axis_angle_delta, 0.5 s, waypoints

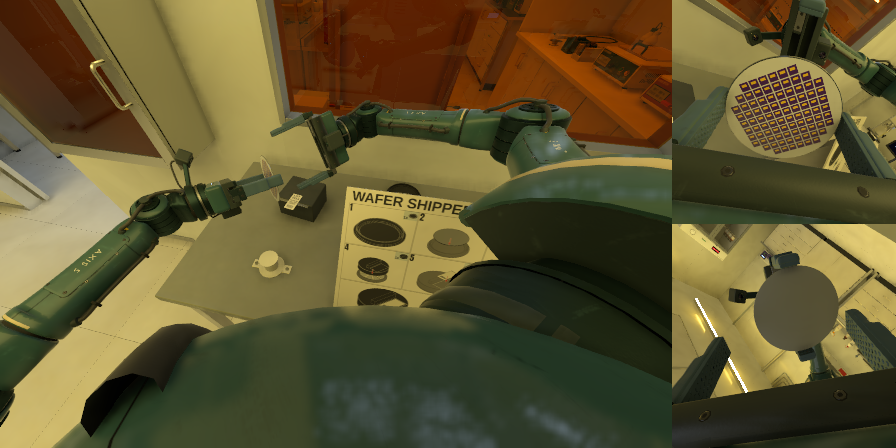R 495 -194 1116, 4 99 -16, -51 -11 -85, 110. L 488 -138 1095, -4 -100 -4, -85 1 52, 99. Base. Head -34 51. Camera 93 -43 1409, 53 -35 -77, -56 -83 0

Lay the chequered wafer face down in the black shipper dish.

right position: -0.6 -0.5 -0.8; rotation: 0.95 0.30 -0.02 5.0
left position: 0.1 -1.3 1.2; rotation: -0.98 0.21 0.02 7.5; gripper: 9.6
base: 0.0 0.0 0.0
